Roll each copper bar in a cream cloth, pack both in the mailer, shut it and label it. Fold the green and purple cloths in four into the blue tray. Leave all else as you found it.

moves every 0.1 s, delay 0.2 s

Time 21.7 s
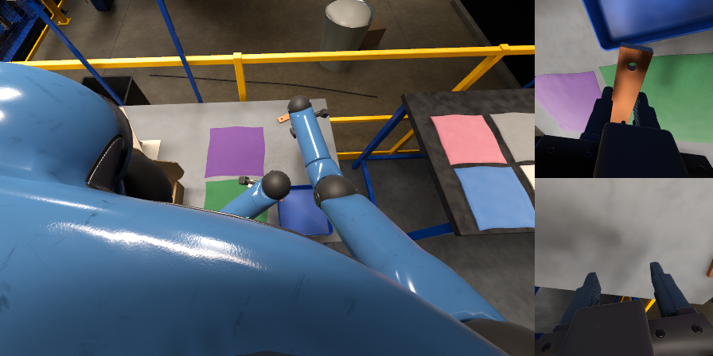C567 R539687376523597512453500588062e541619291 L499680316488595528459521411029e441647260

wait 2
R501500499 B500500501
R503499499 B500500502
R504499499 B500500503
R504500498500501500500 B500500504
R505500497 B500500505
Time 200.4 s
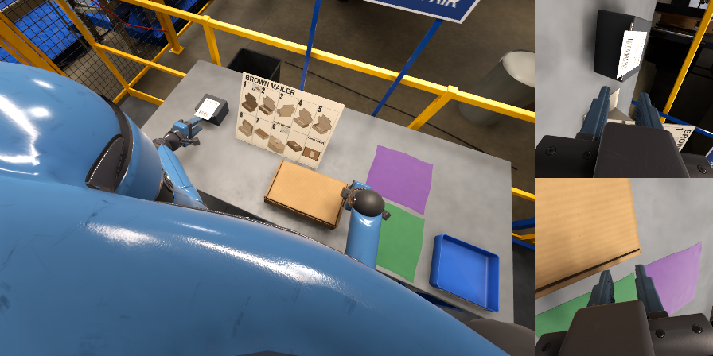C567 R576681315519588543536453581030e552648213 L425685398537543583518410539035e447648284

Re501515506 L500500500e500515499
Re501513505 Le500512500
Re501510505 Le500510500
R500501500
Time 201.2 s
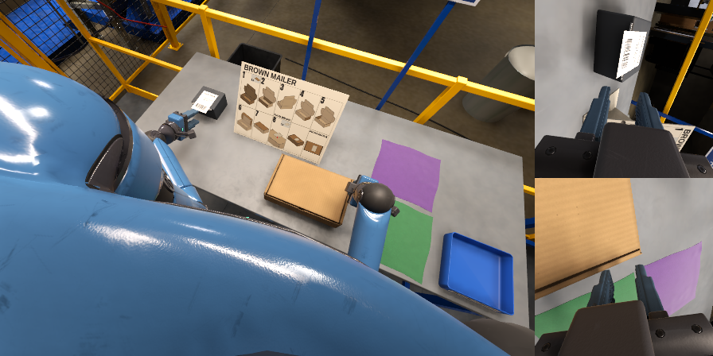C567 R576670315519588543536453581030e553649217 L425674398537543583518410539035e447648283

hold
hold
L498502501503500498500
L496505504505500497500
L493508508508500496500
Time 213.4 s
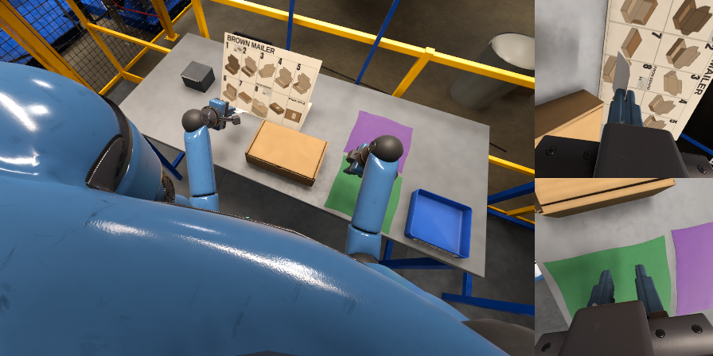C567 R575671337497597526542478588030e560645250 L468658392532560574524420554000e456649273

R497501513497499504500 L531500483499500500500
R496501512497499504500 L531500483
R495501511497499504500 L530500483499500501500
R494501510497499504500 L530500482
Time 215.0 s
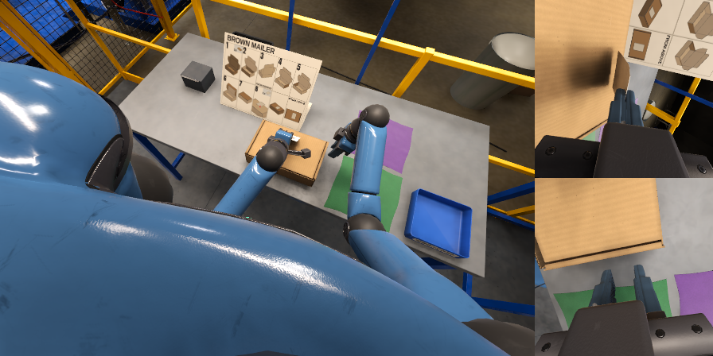C567 R563674354479597510541500591027e562636272 L521661362530561573525421556000e451649263

hold
hold
hold
L499502499
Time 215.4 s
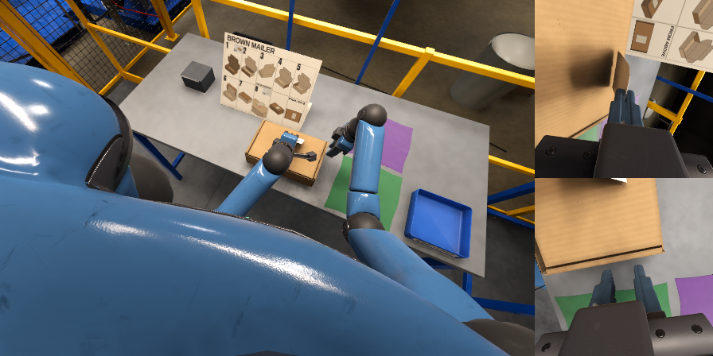C567 R561674355478597510541500591027e562636272 L524662360531561573525421556000e451649264

L499503499
L500505500
L500507499
L499509497
L498509495502500499500
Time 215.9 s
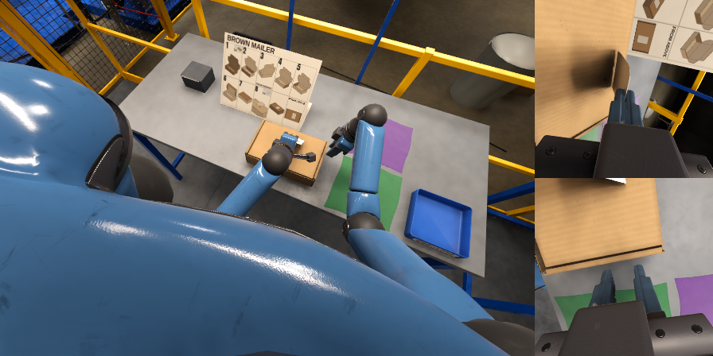C567 R561674355478597510541500591027e562636272 L524663360531561573525421556000e451649264

L497509494503500498500
L496510492503500498500
L496510493503500499500
L497511493503500499500
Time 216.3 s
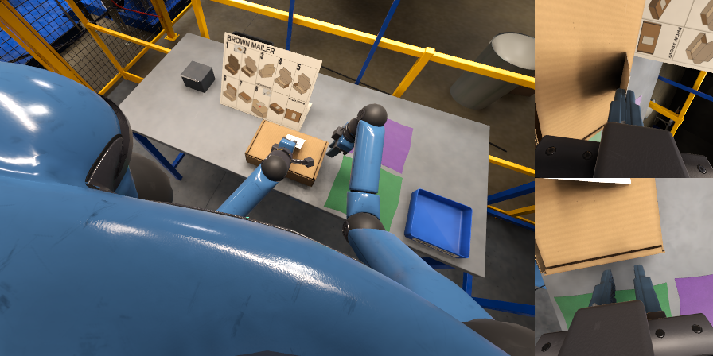C567 R561675355478597510541500591027e562636272 L523667358531559574524420554000e447648261

L498512494503500499500
L498513495502500499500
L498512496502500498500
L498512497503500499500
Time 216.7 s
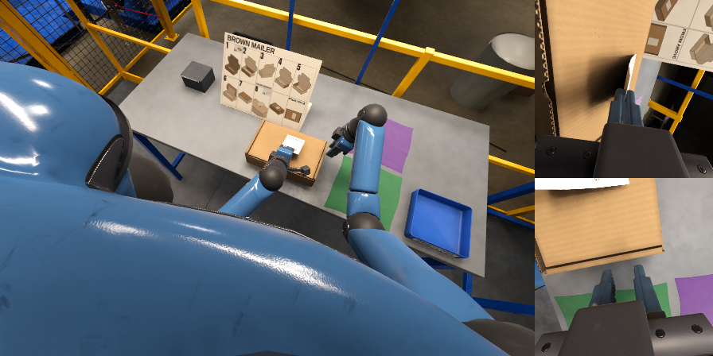C567 R561674355478597510541500591027e562636272 L521673355532556577523417551000e443647258

L499509498
L500507498501500499500
L500505499
hold
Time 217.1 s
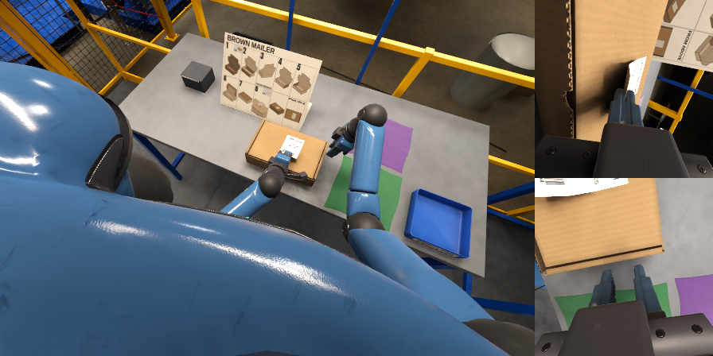C567 R562674355478597510541500591027e562636272 L521678354533552579522415548000e441647256

hold
hold
hold
hold
L501500499
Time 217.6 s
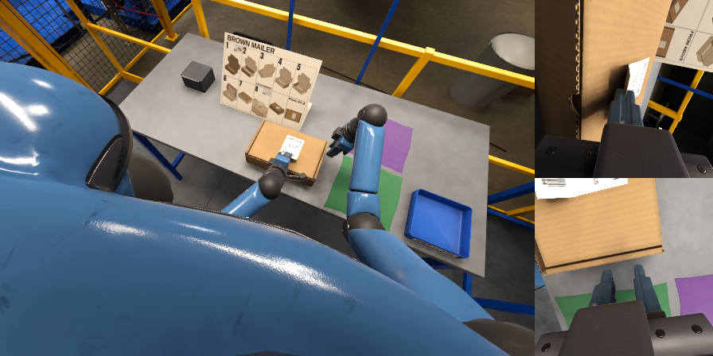C567 R562674355478597510541500591027e562636272 L521679354533552579521414547000e440647256

hold
hold
L500499499
hold
hold
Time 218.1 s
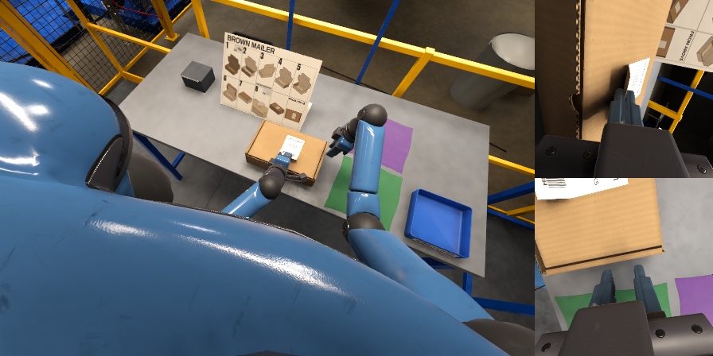C567 R562674355478597510541500591027e562636272 L521679354533552579521414548000e440647256

hold
hold
hold
hold
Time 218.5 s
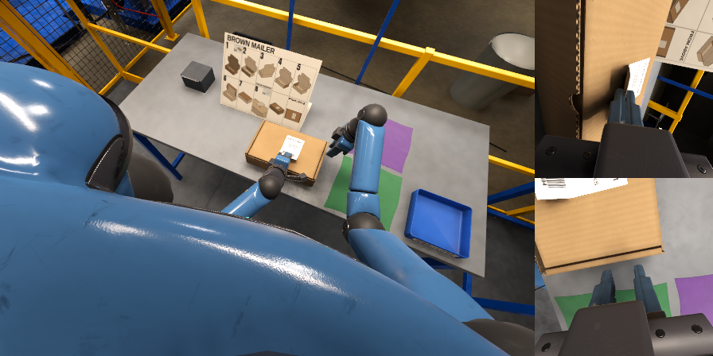C567 R561674355478597510541500591027e562636272 L521679354533552579521415548000e440647256

hold
hold
hold
hold
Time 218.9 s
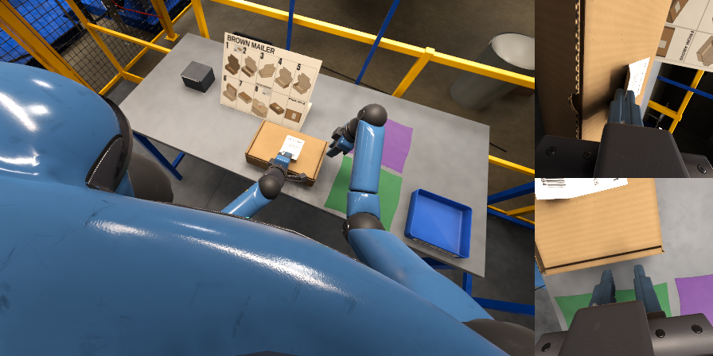C567 R562674355478597510541500591027e562636272 L521679354533552579521414548000e440647256

hold
hold
hold
hold
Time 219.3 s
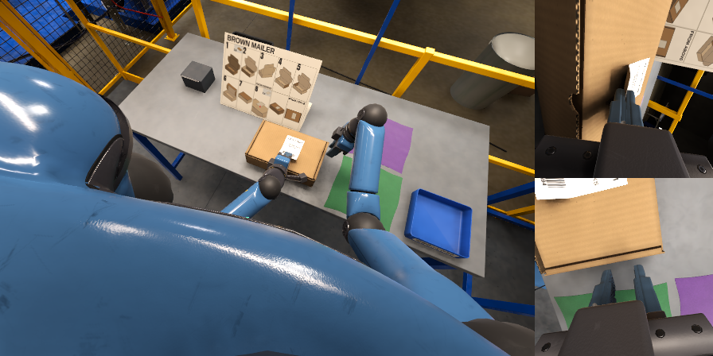C567 R561674355478597510541500591027e562636272 L521679354533552579521414548000e440647256

hold
hold
hold
hold
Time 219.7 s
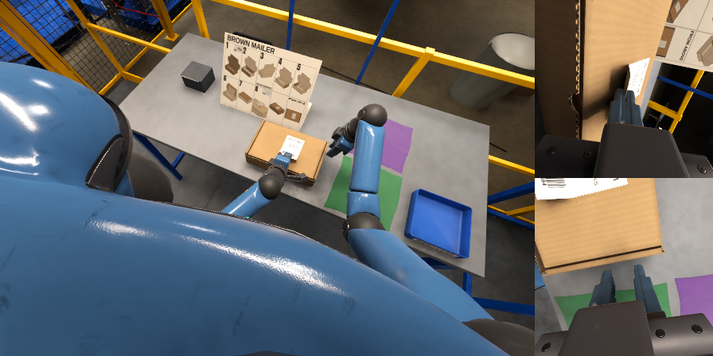C567 R561674355478597510541500591027e562636272 L521679354533552579521414548000e440647256

hold
hold
hold
hold
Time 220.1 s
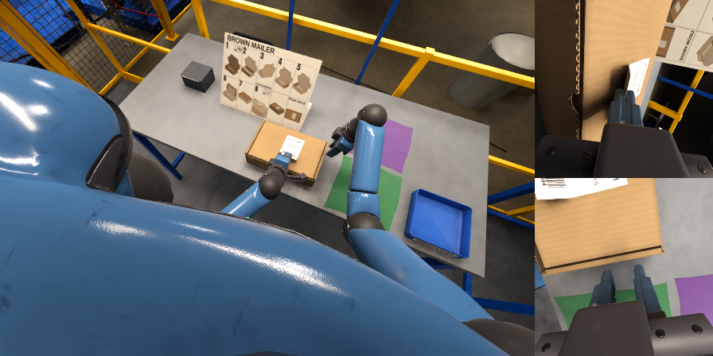C567 R561674355478597510541500591027e562636272 L521679354533552579521414548000e440647256

hold
hold
hold
hold
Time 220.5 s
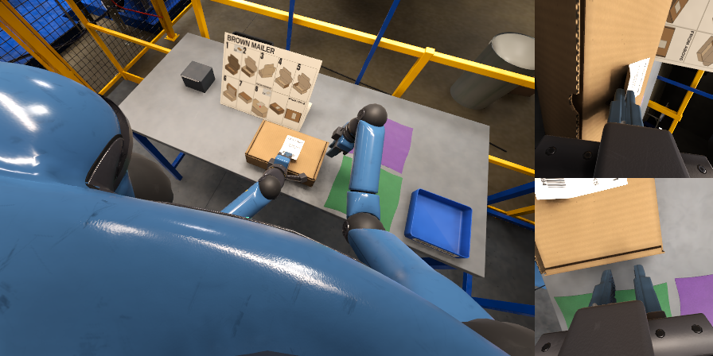C567 R561674355478597510541500591027e562636272 L521679354533552579521414548000e440647256

hold
hold
hold
hold
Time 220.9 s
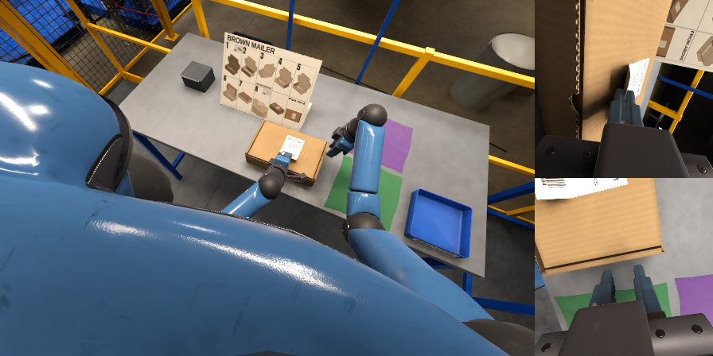C567 R561674355478597510541500591027e562636272 L521679354533552579521414548000e440647256

hold
hold
hold
hold
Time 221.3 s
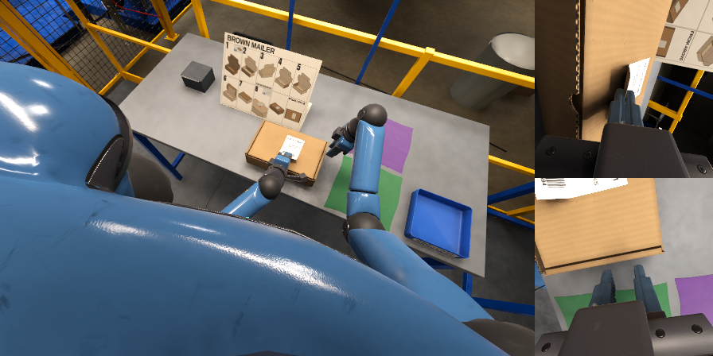C567 R561674355478597510541500591027e562636272 L521679354533552579521414548000e440647256

hold
hold
R499500500
R495500502
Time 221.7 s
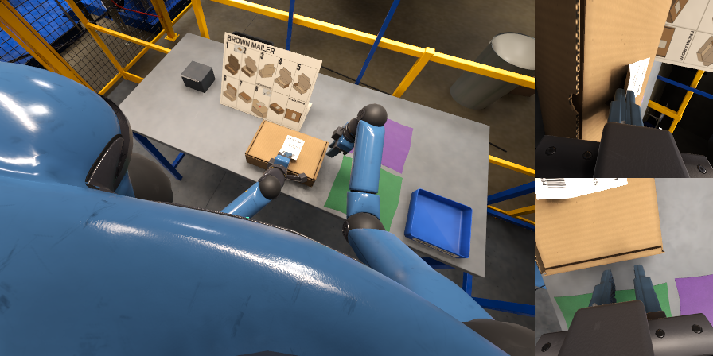C567 R561674355478597510541500591027e562636272 L521679354533552579521414548000e440647256

R489500504499500499500
R482500506498500497500
R476500508498499496500
R473501509498499496500
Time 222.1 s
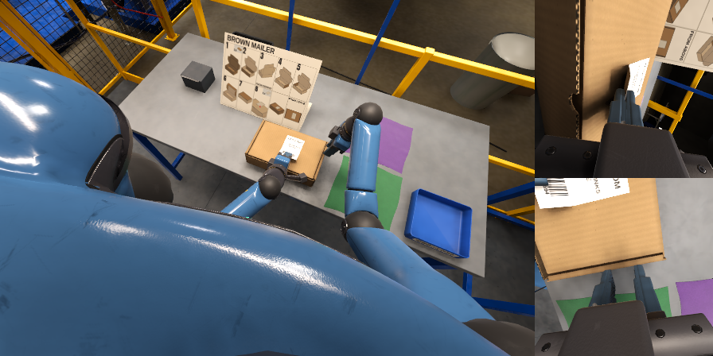C567 R558675356479597509541500591027e561635273 L521679354533552579521414548000e440647256

R474501509499499496500
R474502509499499496500
R474503509498500496500
R472503509498500495500
